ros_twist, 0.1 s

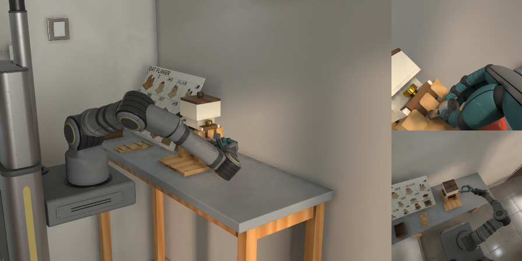R 454 -146 108, 0 100 -2, 100 0 -4, 12, tips 14 27 104, 21 50 105, 5 52 105. Base. Camera -492 -1412 610, 54 79 -28, 83 -56 -1

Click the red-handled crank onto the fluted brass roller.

twist: {linear: {x: -0.002, y: 0.037, z: -0.003}, angular: {x: -0.02, y: -0.06, z: -0.02}}
gripper: {position: 0.000}
thumb: {thumb_x: 0.000, thumb_y: 0.000, thumb_z: 0.000}
index: {index_x: 0.000, index_y: 0.000, index_z: 0.000}
middle: {middle_x: 0.000, middle_y: 0.000, middle_z: 0.000}
cmd_vel: {linear: {x: 0.000, y: 0.000}, angular: {z: 0.00}}
